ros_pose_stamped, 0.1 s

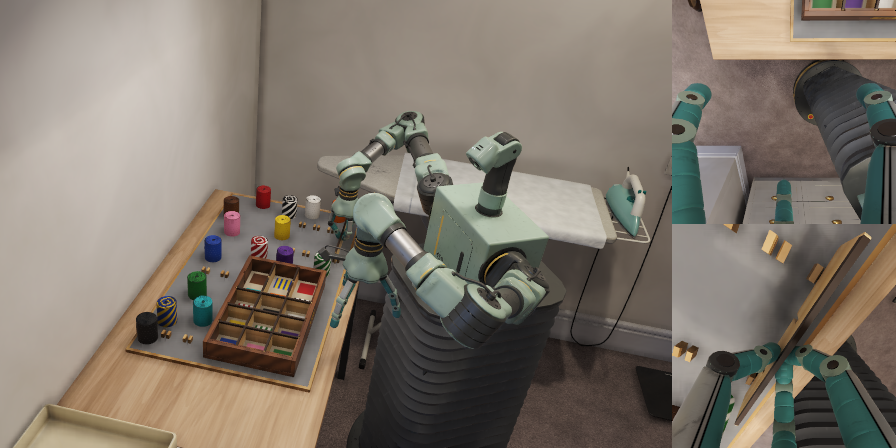R 210 -459 863, 0 1 -100, -87 50 0, 2, tips 0 -12 147, 5 4 146, -7 4 145. L 422 163 1126, 0 1 -100, 0 -100 -1, 142, tips 0 82 147, 71 -41 147, -71 -41 147. Base. Camera 900 1118 2014, -32 -78 -54, -94 32 10
right_pose: {position: {x: 0.2100, y: -0.4594, z: 0.8630}, orientation: {x: -0.500, y: 0.866, z: 0.003, w: 0.001}}
right_gripper: {position: 0.0017}
right_thumb: {thumb_x: 0.0000, thumb_y: -0.0122, thumb_z: 0.1468}
right_index: {index_x: 0.0048, index_y: 0.0039, index_z: 0.1462}
right_middle: {middle_x: -0.0069, middle_y: 0.0042, middle_z: 0.1451}
left_pose: {position: {x: 0.4222, y: 0.1631, z: 1.1260}, orientation: {x: -1.000, y: -0.001, z: 0.000, w: 0.003}}
left_gripper: {position: 0.1421}
left_thumb: {thumb_x: 0.0000, thumb_y: 0.0820, thumb_z: 0.1466}
left_index: {index_x: 0.0711, index_y: -0.0410, index_z: 0.1465}
left_middle: {middle_x: -0.0711, middle_y: -0.0410, middle_z: 0.1465}
base: {forward: 0.0000, left: 0.0000, turn_left: 0.000}

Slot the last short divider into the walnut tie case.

right_pose: {position: {x: 0.2102, y: -0.4596, z: 0.9015}, orientation: {x: -0.500, y: 0.866, z: 0.003, w: 0.001}}
right_gripper: {position: 0.0298}
right_thumb: {thumb_x: 0.0000, thumb_y: 0.0158, thumb_z: 0.1277}
right_index: {index_x: -0.0252, index_y: -0.0151, index_z: 0.1162}
right_middle: {middle_x: 0.0241, middle_y: -0.0138, middle_z: 0.1171}
left_pose: {position: {x: 0.4219, y: 0.1635, z: 1.1263}, orientation: {x: -1.000, y: -0.001, z: -0.001, w: 0.003}}
base: {forward: 0.0001, left: -0.0002, turn_left: 0.000}
